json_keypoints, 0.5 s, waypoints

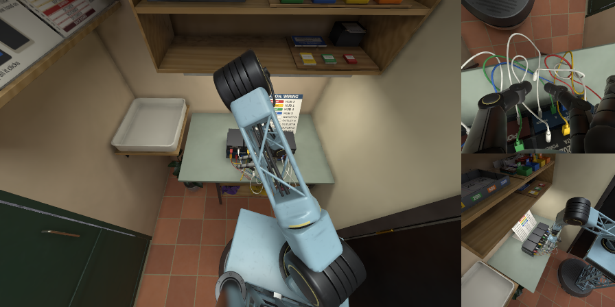R 515 198 90, -5 26 -97, -7 96 26, 23, tips 0 -25 176, 30 125 157, 0 22 178, -30 125 157. Base. Camera 9 223 999, 53 16 -83, 28 -96 0
{"arm": {"points": [520.8, 167.1, 205.4, 516.2, 177.0, 84.0, 513.0, 218.7, 95.2], "thumb": [0.0, -24.6, 175.9], "index": [30.3, 124.6, 156.8], "middle": [0.0, 22.0, 178.0], "ring": [-30.3, 124.7, 156.9]}, "base": [0.0, 0.0, 0.000]}

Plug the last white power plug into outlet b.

{"arm": {"points": [522.3, 168.3, 184.1, 515.1, 179.5, 62.9, 512.2, 221.2, 74.7], "thumb": [0.0, -23.9, 175.8], "index": [30.3, 124.5, 156.9], "middle": [0.0, 22.1, 177.9], "ring": [-30.3, 124.5, 156.3]}}
